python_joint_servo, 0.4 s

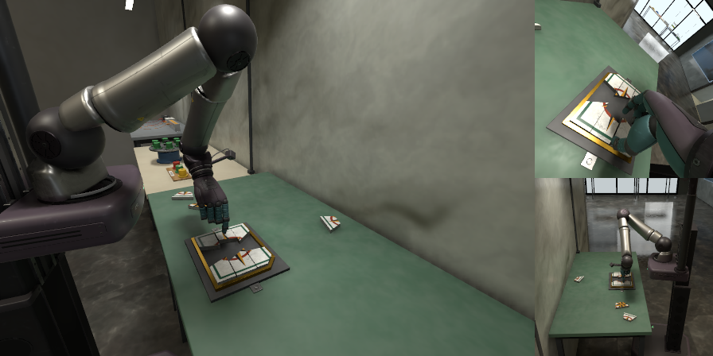R joints 18 62 58 131 94 -87 1, 335 50 63, 1 -2 -100, 22 -98 2, 32, tips 15 15 124, 16 80 125, 6 43 74, -10 40 66, -21 39 59. Torso joints 778. Base. Camera 259 -557 425, 32 88 -35, 94 -34 0
arm.servo_j([0.317, 1.078, 1.020, 2.290, 1.643, -1.517, 0.015])
arm.gripper.move(0.032)
arm.move_thumb(0.015, 0.015, 0.124)
arm.move_index(0.016, 0.080, 0.125)
arm.move_middle(0.006, 0.043, 0.074)
arm.move_ring(-0.010, 0.040, 0.066)
arm.move_little(-0.021, 0.039, 0.059)
torso.move(0.778)
base.move(0.000, 0.000, 0.000)

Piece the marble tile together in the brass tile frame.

arm.servo_j([-0.013, 1.194, 1.091, 2.052, 1.911, -1.627, 0.258])
arm.gripper.move(0.035)
arm.move_thumb(0.015, 0.012, 0.124)
arm.move_index(0.015, 0.082, 0.125)
arm.move_little(-0.021, 0.039, 0.060)
torso.move(0.777)
